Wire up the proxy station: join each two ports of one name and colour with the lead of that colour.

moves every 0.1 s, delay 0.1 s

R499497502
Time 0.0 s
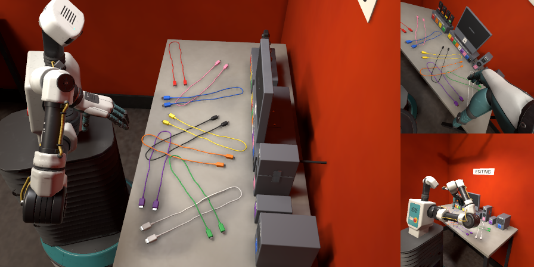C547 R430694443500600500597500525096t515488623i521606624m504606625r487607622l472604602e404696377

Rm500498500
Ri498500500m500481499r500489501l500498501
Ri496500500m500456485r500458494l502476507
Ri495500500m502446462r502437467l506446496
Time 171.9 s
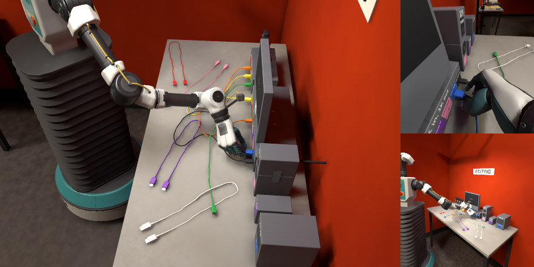C547 R541760474560580497484508402016t515525625i515570625m506543573r490540565l478539558e437703496

R482486513500498500500t500501500i500498500
R481486529500495500500
R485488544499492500500m500500501
R490490555499488501500
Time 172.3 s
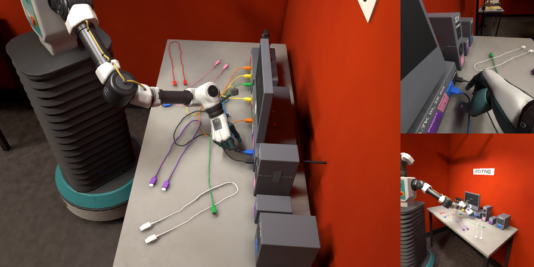C547 R536756479560580498487508401018t515524625i515570625m506544574r490540566l479539559e433696488

R494492560499486501500
R496493561499484501500
R496492562499483500500
R496492561499481500500
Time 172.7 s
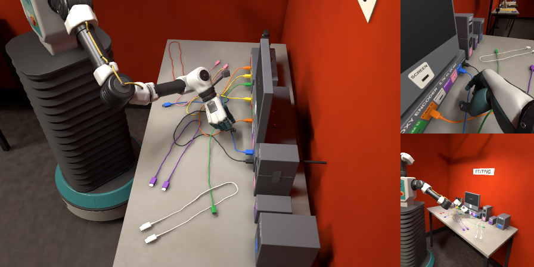C547 R533753502559580508505506400017t515525625i515570625m506543574r490540566l479539559e431701490

R495493561499481500500
R496494560499480500500
R496494561499480500500
R496496560499479500500
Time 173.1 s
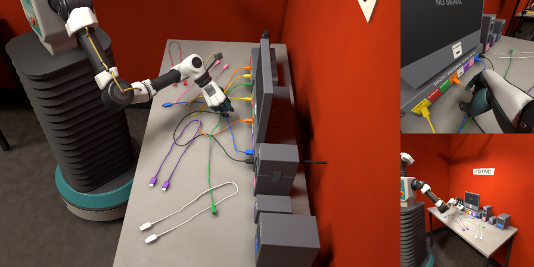C547 R531751528555581522531505405017t515525625i515570625m506543574r490540566l479539559e427714500

R496498560499479500500
R496500560499480500500
R496501560499480500500
R496503561499480500500
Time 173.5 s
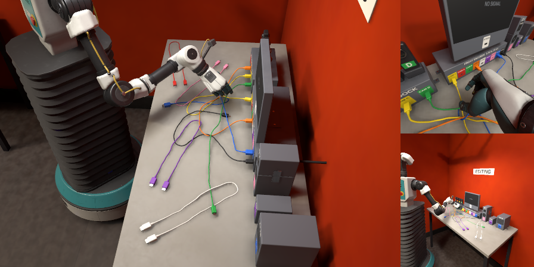C547 R530750552547581535556503417017t515525625i515570625m506543574r490540566l479539559e425725515

R496503561499481500500
R496502561499483499500
R496502559499484499500
R496502556499486499500
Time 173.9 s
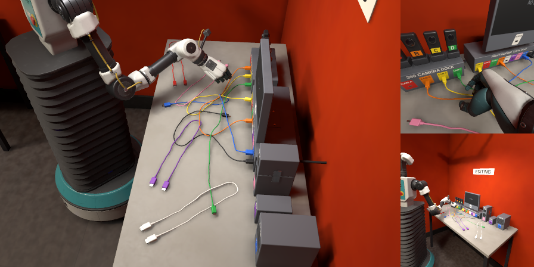C547 R528752577536582544576502435017t515525625i515570625m506543574r490540566l479539559e422732535

R497502551500488500500
R498503544500491500500
R499503536500493500500
R500505525
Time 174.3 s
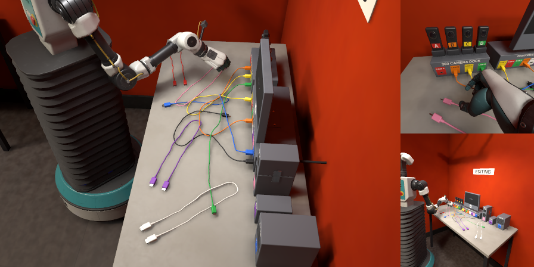C547 R527753599528582549586501449017t515525625i515570625m506543574r490540566l479539559e422734553

R501505514500498499500
R500503506
R499500502
hold
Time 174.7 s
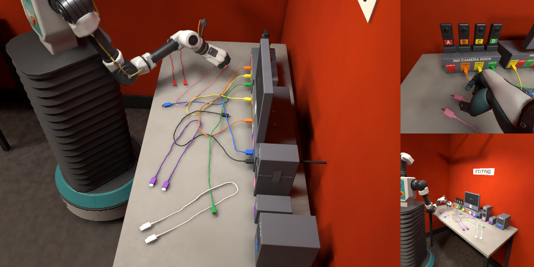C547 R528756606527582550588500453017t515525625i515570625m506543574r490540566l479539559e422733559

hold
hold
hold
R499498499
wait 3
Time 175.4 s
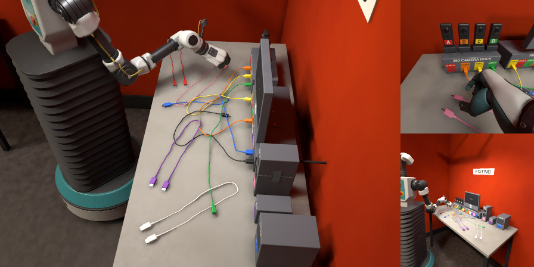C547 R528755606527582550588500452017t515525625i515570625m506543574r490540566l479539559e422733558

R502507504500501500500t500501500
R506515507499503500500t500506499i500495499m500500499
R508519508499503500500t500501500i499500500m499500500
R507518508499503500500t500499500i500499500
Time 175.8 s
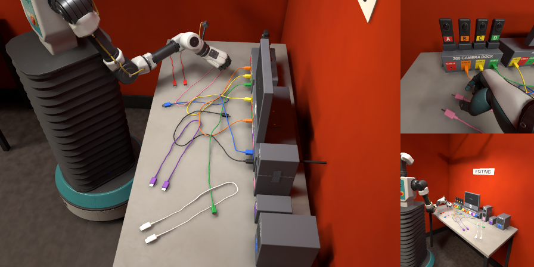C547 R530760608528583549587500450013t516528624i515568625m506543574r490540566l479539559e422733560

R503516505
R501511503
Rm501500500
R499500500
